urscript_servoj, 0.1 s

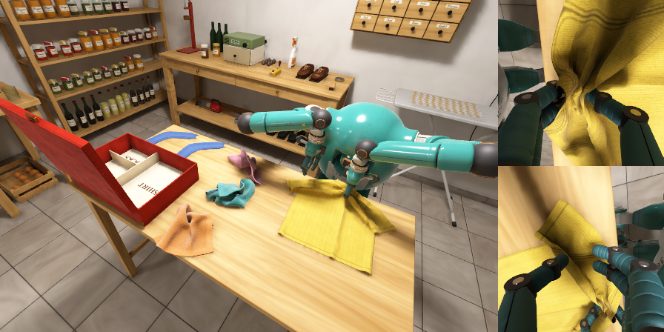R joints 107 67 -41 140 114 -106 -68, 320 -150 94, -1 1 -100, -98 18 1, 30, tips 0 -24 146, 12 23 146, -12 23 146. L joints 147 49 -96 131 -65 66 104, 304 25 36, -9 0 -100, 100 0 -9, 11, tips 0 14 145, 12 -14 147, -12 -14 146. Torso joints 331. Base. Camera 1116 -7 714, -68 -37 -63, -51 86 5
servoj([1.8725, 1.1727, -0.7119, 2.4431, 1.9979, -1.8471, -1.1890]) # right
rq_move(194) # right
set_thumb([0.000, -0.024, 0.146]) # right
set_index([0.012, 0.023, 0.146]) # right
set_middle([-0.012, 0.023, 0.146]) # right
servoj([2.5670, 0.8585, -1.6771, 2.2823, -1.1382, 1.1586, 1.8071]) # left
rq_move(233) # left
set_thumb([0.000, 0.014, 0.145]) # left
set_index([0.012, -0.014, 0.147]) # left
set_middle([-0.012, -0.014, 0.146]) # left
set_torso([0.331])
set_base([0.000, 0.000, 0.0000])

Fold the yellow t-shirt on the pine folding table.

rq_move(195) # right
servoj([2.5638, 0.8564, -1.6729, 2.2836, -1.1264, 1.1596, 1.8069]) # left
rq_move(235) # left
set_index([0.012, -0.013, 0.146]) # left
